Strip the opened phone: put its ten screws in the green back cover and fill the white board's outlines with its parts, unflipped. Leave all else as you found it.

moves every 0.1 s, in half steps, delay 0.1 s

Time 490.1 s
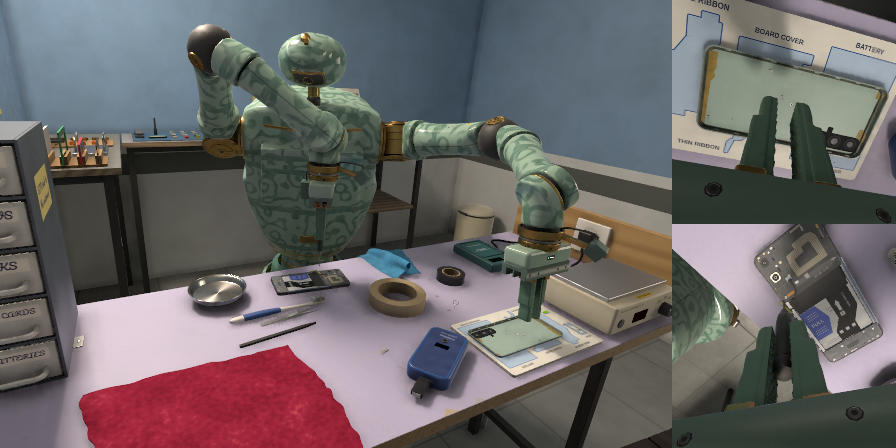C520 R496582454500600500494500400011e437490471 L587595401503599490412498453012e593527477

R499502499
R497506497
R499506499
R500504500
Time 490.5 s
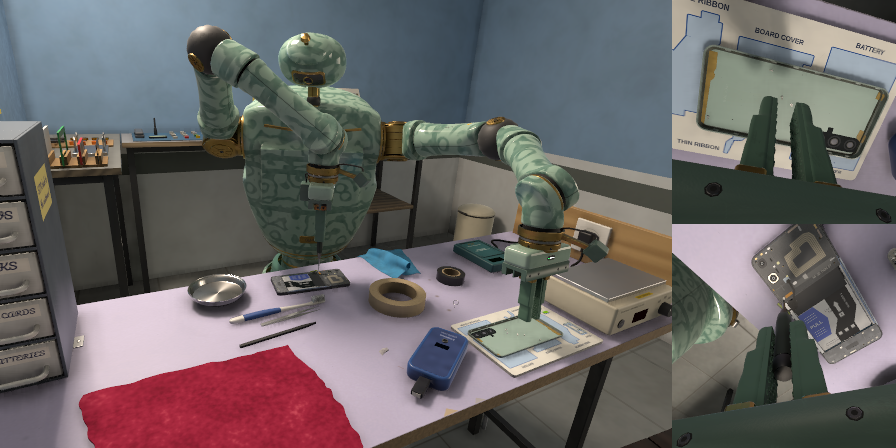C520 R496583453500600501494501400011e437490471 L587595401503599490412498453012e593528477

R500502500
hold
R499500501
hold
R499500501499496501500
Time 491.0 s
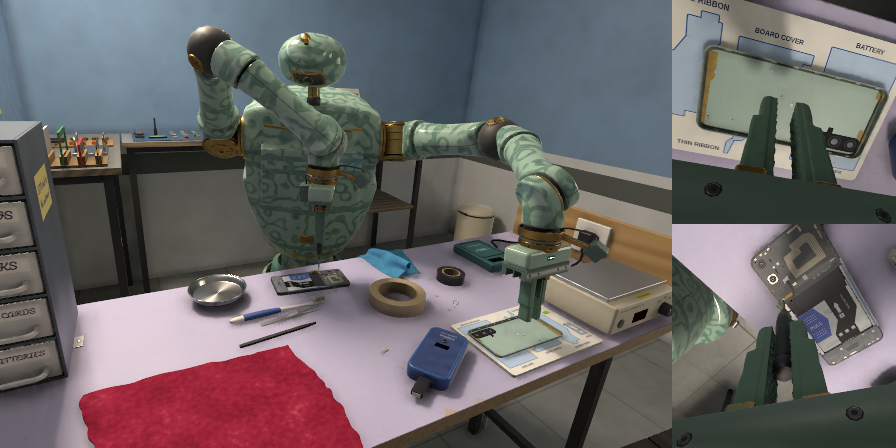C520 R496583453500600500494500400011e437491471 L587595401503599490412498453012e593528477

R500502500499482501500
R500502500500466500500
R500502500500446500500
R500502500500428500500
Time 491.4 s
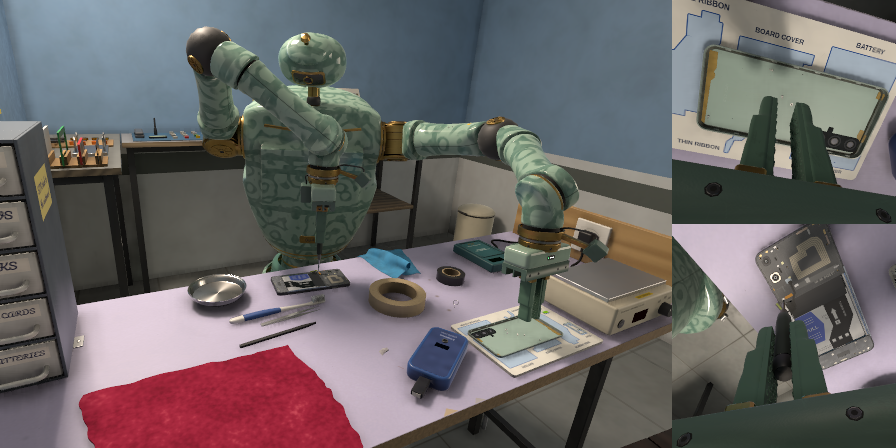C520 R496583453500600500512500401011e436491470 L587595401503599490412498453012e593528477

R501502501501410501500
R501502501501400501500
R501502501501394499500
R500502500501394499500
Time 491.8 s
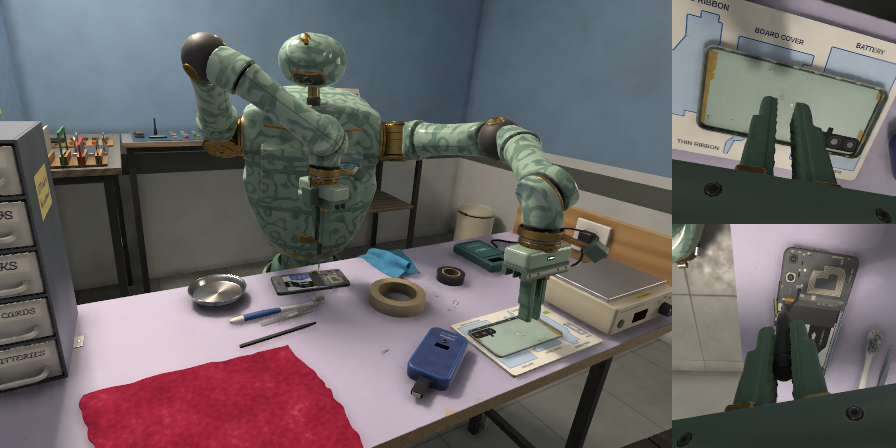C520 R496583453499600500572500431011e435494468 L587595401503599490412498453012e593528477

R501502501501394501500
R503502500501392501500
R501502501500392500500
R501502501501394499500 L499498501
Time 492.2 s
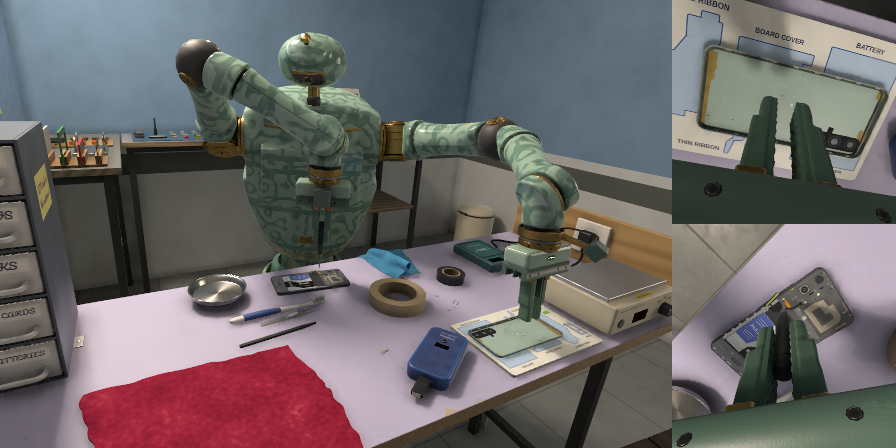C520 R496583453499600500600501504011e433497465 L587595401503599490412498453012e593528477

R501502501501394501500
R501502501501392501500
R500502503501394499500
R500502503501394499500e494504497
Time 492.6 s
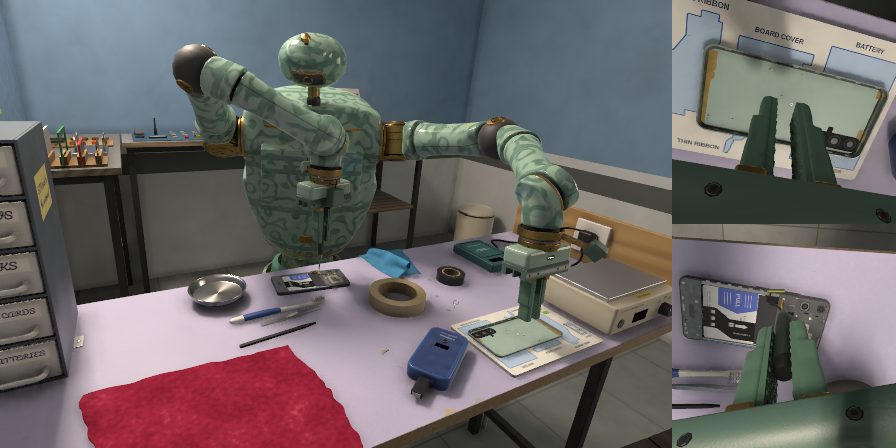C520 R496583453499600500567501575011e431500463 L587595401503599490412498453012e593527477

R500502503501394501500
R500502503501394501500
R500502503501394501500
R500502503503394500500
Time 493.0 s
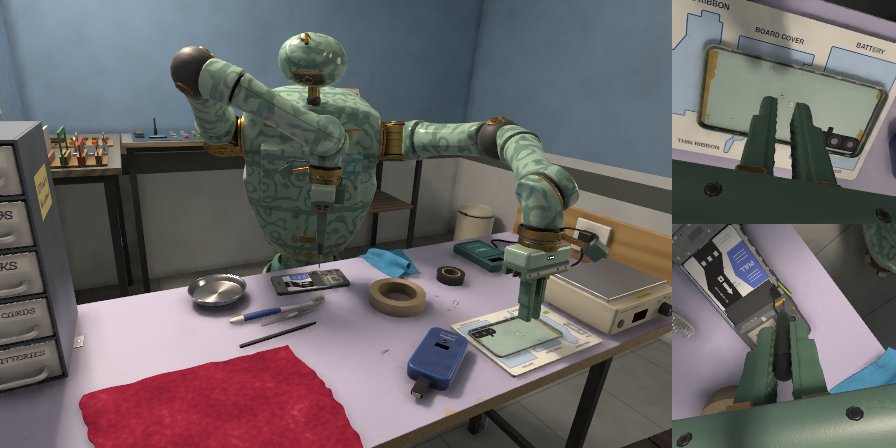C520 R496584453499600500493500600011e431501463 L587595401503599490412498453012e593527477

R500502503503394500500
R499502501501392501500
R499502501500394500500
R499502501503394500500
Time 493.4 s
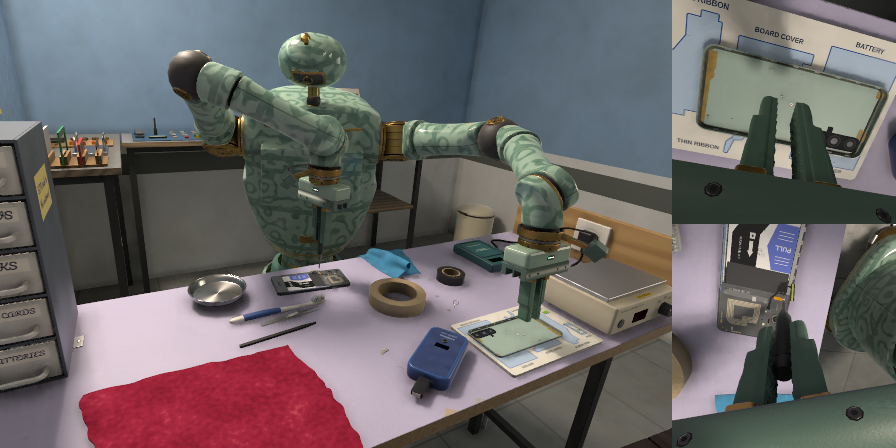C520 R496584453500600500423500564011e430502462 L587595401503599490412498453012e593527477

R499502501501394501500
R499502501501394501500
R497502500501394501500e497500500
R497502500501394501500
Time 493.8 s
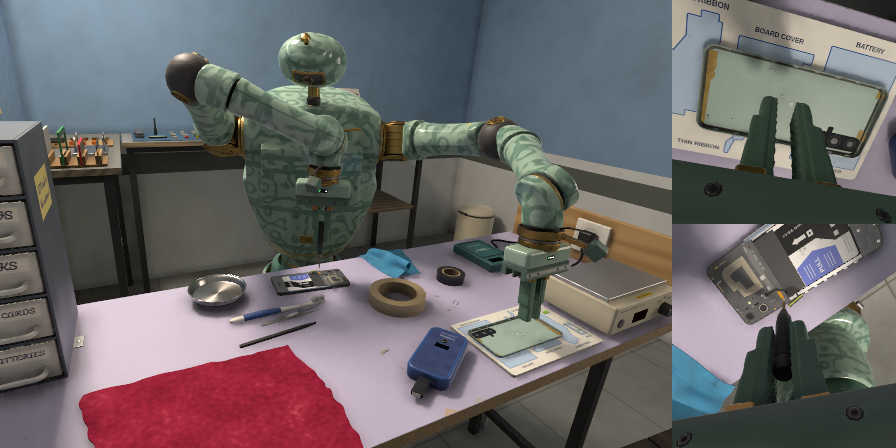C520 R496584454500600500401500490011e429504461 L587595401503599490412498453012e593527477

R497500500501394501500
R497500500501402501500
R497502500500440500500
R499502501499480501500
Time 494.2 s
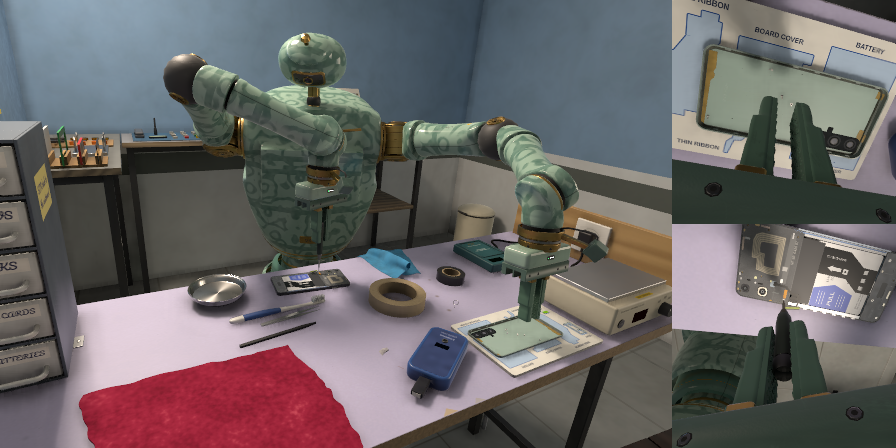C520 R496584453500600501433501426011e428504461 L587595401503599490412498453012e593528477

R499500501499496501500
hold
hold
R499496501
